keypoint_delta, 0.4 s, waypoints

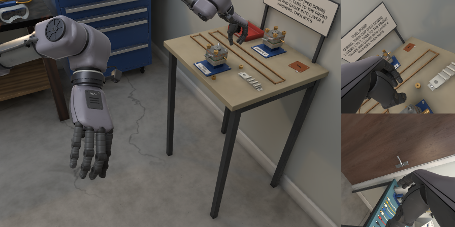R -158 505 438, -36 87 -35, 56 -10 -82, 96, tips 15 -12 123, 26 105 124, 5 106 125, -16 106 122, -40 102 103. L 294 671 1226, 0 100 -1, -91 0 -41, 23, tips 15 -27 125, 22 -66 125, 5 -66 125, -11 -40 66, -27 -37 59. Base. Camera 797, 2 66 75, 100 -3 0

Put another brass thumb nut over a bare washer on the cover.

R500500500500500500500500500t500500500 L532580491508500484492500521t500500500i500499501m500500500r500500499l500500499 B500500500
